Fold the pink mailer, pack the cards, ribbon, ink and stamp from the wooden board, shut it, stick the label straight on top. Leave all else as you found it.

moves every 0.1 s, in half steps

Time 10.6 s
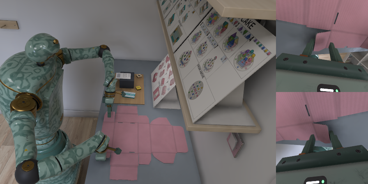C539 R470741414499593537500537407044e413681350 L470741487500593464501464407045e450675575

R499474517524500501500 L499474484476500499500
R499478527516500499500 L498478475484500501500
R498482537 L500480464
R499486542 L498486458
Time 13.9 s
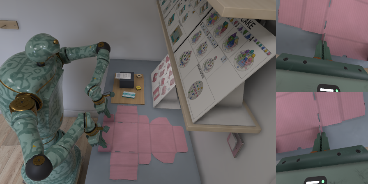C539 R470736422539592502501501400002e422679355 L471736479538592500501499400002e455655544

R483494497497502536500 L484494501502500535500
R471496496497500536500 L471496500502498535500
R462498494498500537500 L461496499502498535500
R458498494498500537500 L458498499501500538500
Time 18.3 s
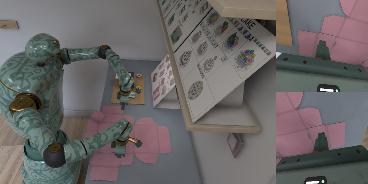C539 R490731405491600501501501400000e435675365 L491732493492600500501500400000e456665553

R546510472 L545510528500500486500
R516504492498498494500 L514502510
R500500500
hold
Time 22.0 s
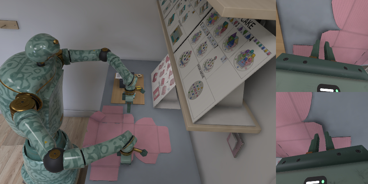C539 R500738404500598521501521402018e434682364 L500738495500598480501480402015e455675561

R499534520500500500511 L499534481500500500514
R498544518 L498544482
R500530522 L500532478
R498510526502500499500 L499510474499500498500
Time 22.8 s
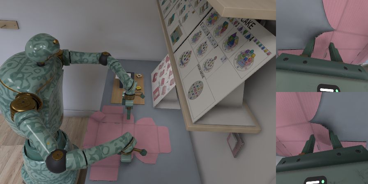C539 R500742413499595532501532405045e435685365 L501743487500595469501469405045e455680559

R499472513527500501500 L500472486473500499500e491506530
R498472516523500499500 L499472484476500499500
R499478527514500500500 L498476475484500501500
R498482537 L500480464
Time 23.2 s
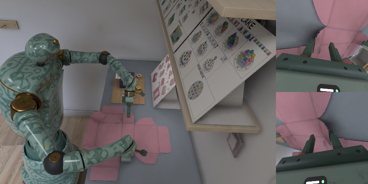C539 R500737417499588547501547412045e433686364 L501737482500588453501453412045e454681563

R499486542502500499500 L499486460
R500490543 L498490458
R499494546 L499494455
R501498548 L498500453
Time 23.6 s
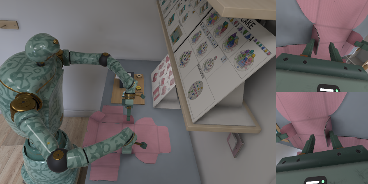C539 R500735426499588547501547412045e436685367 L501735473500588453501453412045e456680555

R498506547 L499508452
R498516547e517504518 L499516455
R499528542 L498526461
R498530530500500500500 L499530469502500499500
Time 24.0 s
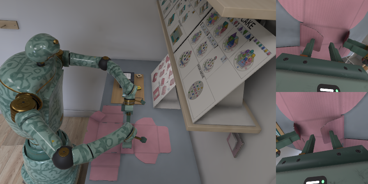C539 R500737435499588547501547412045e440687371 L501738464500588453501453412045e457683546

R499506503489500502500 L499506496510500501500
R500478478479498504500 L497480521519502504500
R499472462474498505500 L498474540525502505500
R497482456476498507485 L499484546526502507486
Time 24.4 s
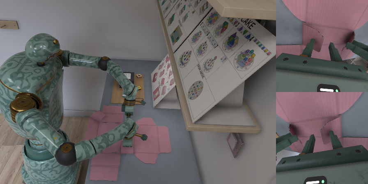C539 R500737433497594535501535406045e442683373 L501737466498594465501465406045e457679542

R501492461476498507500 L501492538526502507500
R502500470473498506500 L501498531526502507500
R501500476473498506500 L501502526526502507500
R501500476474500505500 L501502526526500507500
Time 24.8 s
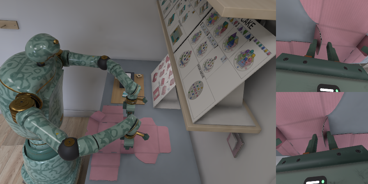C539 R500736426492598516501517401030e445679376 L501737474492598483502483401031e457675536

R501500476476500507500 L501502526528502506500
R501500476476498507500 L501502523525502505500
R500500486485498503500 L500500514514500503500
hold
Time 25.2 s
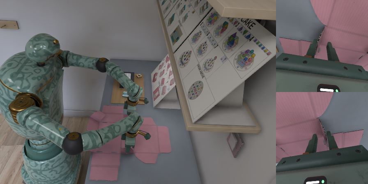C539 R501737421488599501501501400030e447676380 L501737478488599499501499400031e456674529

hold
R498498501500500500470 L499498498500500500469
hold
hold
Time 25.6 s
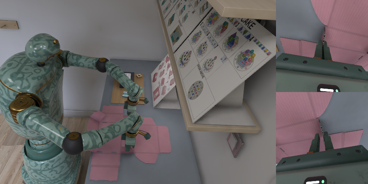C539 R501736421488599501501501400003e448676380 L501737478488599499502500400002e456674528

L498500501
hold
hold
R494496492498500487500 L495496496503500486500
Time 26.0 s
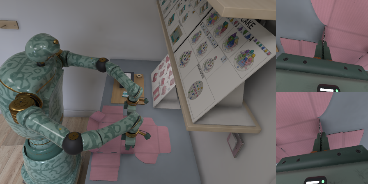C539 R501736421488599501501501400002e447676380 L501737478488599499501499400002e456674529

R492492484498500472500 L492494488503500472500e503466534
R491492472499500467500 L492494477501500466500
R494494463499498467500 L492494467501498466500
R496494455498500465500 L494496458501498466500
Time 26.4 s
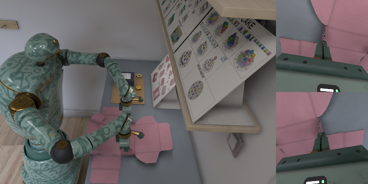C539 R499735416511599502501502400002e438676368 L500735473511599500502500400002e457667533

R496496447497500466500 L493498454501500466500
R495496446497500466500 L492500452501500466500
R492498445498502465500 L492500452501500466500
R490498449497502463500 L490502456501500466500
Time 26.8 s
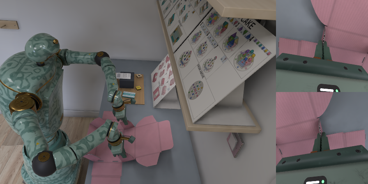C539 R497733406535594503502502400002e425678356 L499734463535594501502500400002e455663528

R489500455496502465500 L486504461500500464500
R488502465497502466500 L484506472501498466500
R486502476498502468500 L484508484501500468500
R490502485497502481500 L490508492499500481500
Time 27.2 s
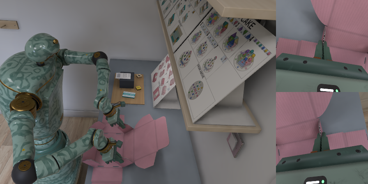C539 R495733400556583503502502400002e410680349 L496733456556583501502500400002e453659521

hold
hold
R491512494497502507508 L489518502502498506508
R479524494499502513500 L478528503502498513500
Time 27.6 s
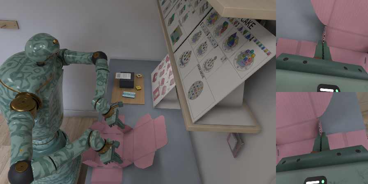C539 R494733399560580502502501400002e409680348 L495733456560580500501499400002e453659520

R471532496498500518508 L468536502502498521500
R472536494497502521500 L472534502502498521508
R478534496499502520500 L475534502503498519500
R478534496499502520500 L478532503502498518500
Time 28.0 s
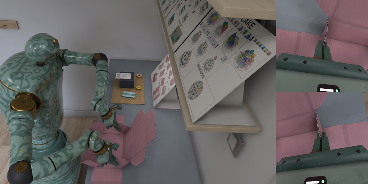C539 R488738399550587502502502400003e409680348 L489739455550587500501500400003e454662521

R479534494498502518500 L479532502499500517500
R481536496498502518500 L482532502501500519500
R482538495498502518500 L482534502502498518500
R485536496498502518500 L485532503501498516500
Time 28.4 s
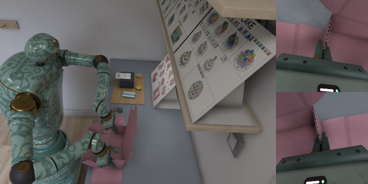C539 R484744399539592502502501400003e410681349 L484745455539592500501499400003e454666521

R492526496 L491524501501498512500
R498514497499502506508 L497510502502498506500
R498510497
hold
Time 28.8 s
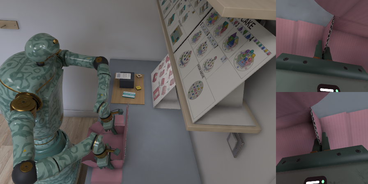C539 R483747399535594502502501400003e412682350 L484747455535594500501500400003e455668521

hold
L498508501
R498506497498500501500
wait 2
R499502498498502501527
R499494498
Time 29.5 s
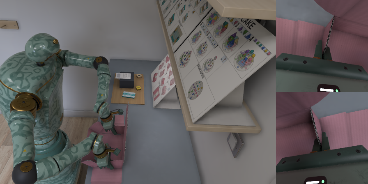C539 R482747399534594501502501400018e412682350 L484747455535594500501500400003e454668521

R496474498
R493456500
R488450501
R490448499498496501500
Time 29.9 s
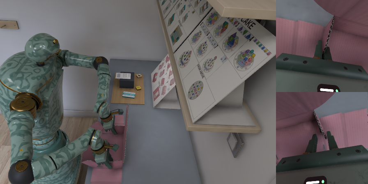C539 R481737398534594501502500400030e410679349 L484747455535594500501500400003e454668521

R491448501492470506500
R490450499486440507540e497480499
R490450499482424509540e500478500
R487452499481420511540
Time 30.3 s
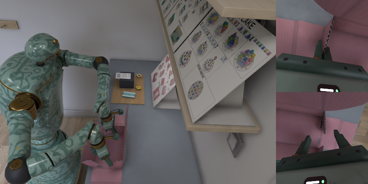C539 R478726398528596505546491412082e409675348 L484747455535594500501500400003e454668521

R478456500481420511520
R468464499481420511500
R458476499479420512500
R453486498479420512500
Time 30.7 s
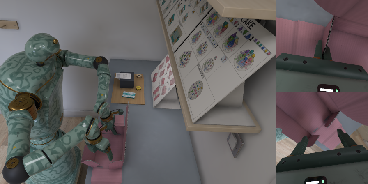C539 R470719398518598504589485457090e408673348 L484747455535594500501500400003e454668521

R450490497481420511500
R452494496482424509500
R470498498487452506500
R490500499
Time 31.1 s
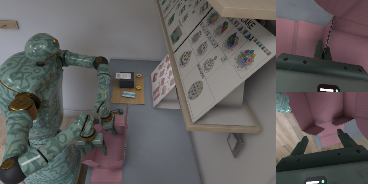C539 R462718397513599500599487501090e405673347 L484747455535594500501500400003e454668521

hold
hold
R493522500
R487542502
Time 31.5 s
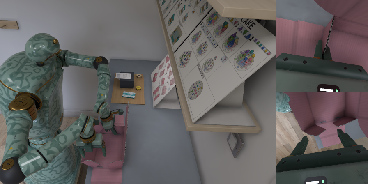C539 R461721397512599500599488501090e404673346 L484747455535594500501500400003e454668521

R482548502
R484546501
R493534500
R504516499
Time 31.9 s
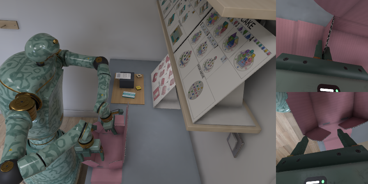C539 R459729397512599500599488501090e402675346 L484747455535594500501500400003e454668521

R517502501
R524492501
R530490502
R530492502
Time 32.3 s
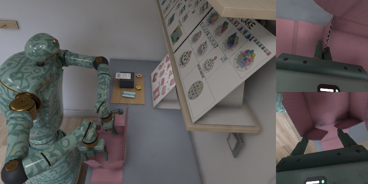C539 R464728397512599500599488501091e406676347 L483747455535594500501500400003e454668521

R530496502
R531500499500500500500
R532504501e523498509
R532508501499500503500e526496509
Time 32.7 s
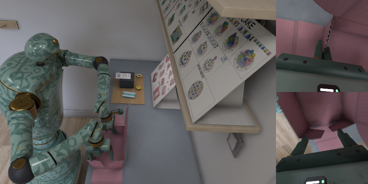C539 R471728398510599500599490501090e411676349 L483747455535594500501500400003e454668521

R530512502499500506500
R527516501500500507500
R519520499501500509500
R509522499501500512500
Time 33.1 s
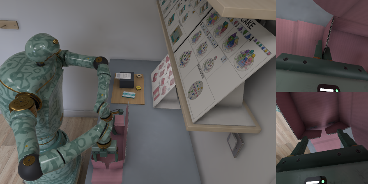C539 R476729398502600500600498501090e418676352 L483747455535594500501500400003e455668521

R503520501500500507500
R500518500499500503500
R499518506
R499518510
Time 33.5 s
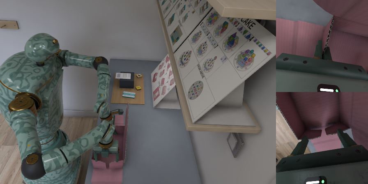C539 R476730398499600500600501501090e420676353 L483747455535594500501500400003e455668521

R498520516
R498520518
R499520520
R498520518
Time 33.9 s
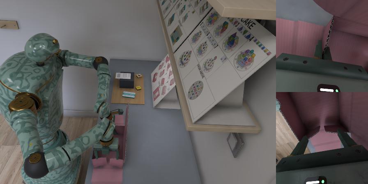C539 R476730402500600499600500502091e422676354 L483747455535594500501500400003e455668521

R496520512
hold
hold
hold
L498500501501500502527
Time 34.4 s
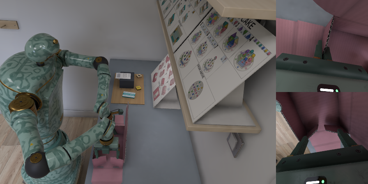C539 R476730403501600499600500502091e422676355 L483747455535594500501500400003e455668521

L497488502499500503500
L488452503500498507500
R497518502501500502497 L476418504502498513500
L471406510501498516500
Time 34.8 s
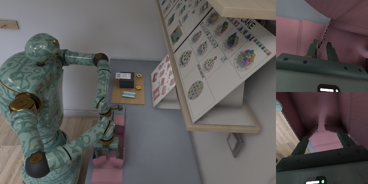C539 R476730403500600499600500502087e422676355 L480737456530595501502500400030e454661523

L471410522499498517470
L478438550499500517500
L487470578501500516500
L494496595501498516500
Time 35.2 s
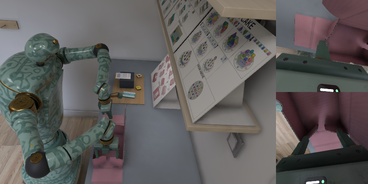C539 R476730403500600499600500502087e423676355 L476724464521598500502500400000e454652536

L498514598501498516500
L498530598499500517500
L498538595499500517500
L499544592501498516500
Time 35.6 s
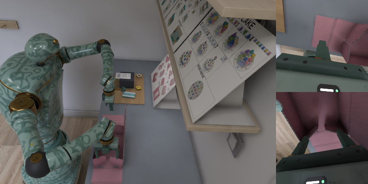C539 R476730403500600499600500502087e422676355 L474729488508600499503499400000e454656556

L499542585503498515500
L498528552502500511500
L499510517
hold
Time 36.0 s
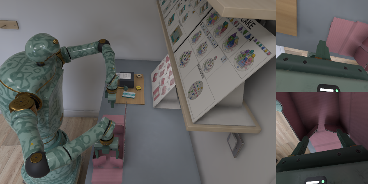C539 R476730403500600499600500502087e422676355 L474735500500600500504500400000e453661566

hold
hold
hold
L503500498
hold
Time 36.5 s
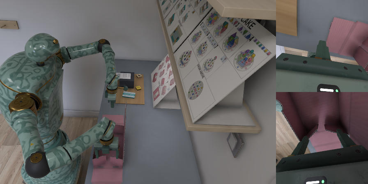C539 R476730403500600499600500502087e423676355 L474735500500600500504500400000e453661566

hold
hold
L507542496
L509578492500498500500
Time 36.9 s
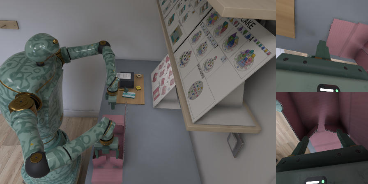C539 R476730403500600499600500502087e423676355 L475741499500600501504501400000e453663565

L506564494
L503534498
L502522499
L500520500
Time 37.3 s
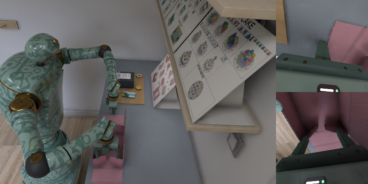C539 R476730403500600499600500502087e423676355 L475749499500600500505500400000e454669563

L500512500
hold
hold
L499506496
L499502491
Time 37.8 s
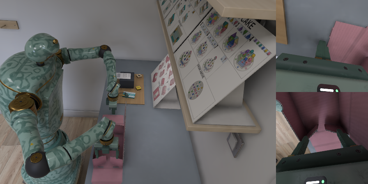C539 R476730403500600499600500502087e423676355 L475749499501600501505501400000e454670563

L500502486
L499502484
L501502490
hold
hold
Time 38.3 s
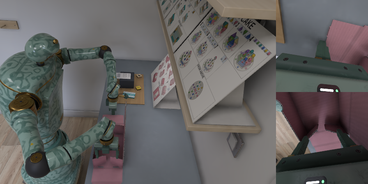C539 R476730403500600499600500502087e423676355 L475749497500600501505501400000e455670561

L501494494
L501486494
L500478493494500499500
L501472490490500499500
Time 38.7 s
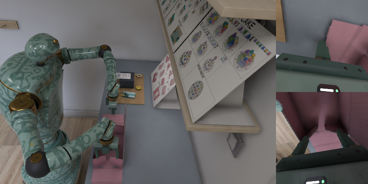C539 R476730403500600499600500502087e423676355 L475746497501600500505500400000e455668562

L501466487483500499500
L502462482477500501500
L501462473471500500500
L503464464468500499500
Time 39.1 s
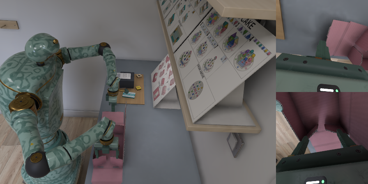C539 R476730403500600499600500502087e423676355 L475738494501599485504485401000e453667569

L502466456466500499500
L503470450466500499500
L502478446468500499500
L503486440471500500500
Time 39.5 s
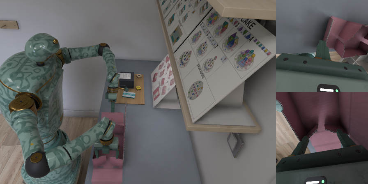C539 R476730403500600499600500502087e423676355 L476732484502592462504461408000e451672572

L502496438478500500500
L503502450483500499500
L501494504
L499488563
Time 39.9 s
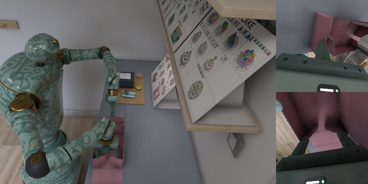C539 R476730403500600500600500502087e423676355 L476730477502587451503451413000e451676572

L497506586
L500530582
L499548563
L499556542
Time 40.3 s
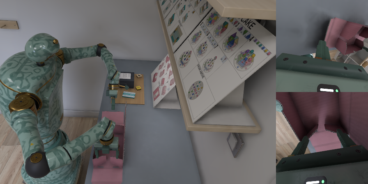C539 R476730403500600499600500502087e422676355 L475736494502587450503450413000e444680586

L500538522
hold
hold
hold
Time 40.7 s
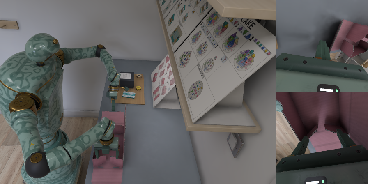C539 R476730403500600499600500502087e423676355 L475740497502587450503450413000e442682588

L502524477
L503544457
L503534443
L503514436e528504448
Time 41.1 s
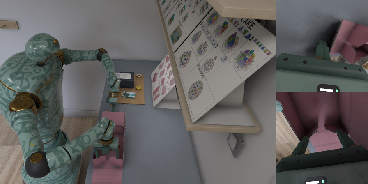C539 R476730403500600499600500502087e423676355 L476747487502587450503450413000e446686581

L501502437
L502496446
L500488464
L499480481
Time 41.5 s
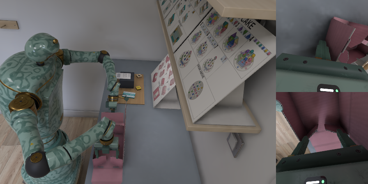C539 R476730403500600499600500502087e422676355 L476745479502587451504451413000e450685572

L499472481
L500470478
L501470476
L501468476
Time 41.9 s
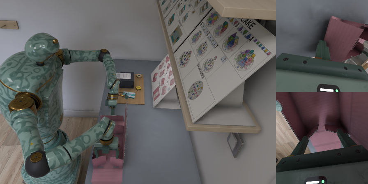C539 R476730403499600499600501502089e423676355 L476739476502587451504451413000e452681570

L501464468
L502460460496500501514
L501466458488500501512
L502474463483500499500
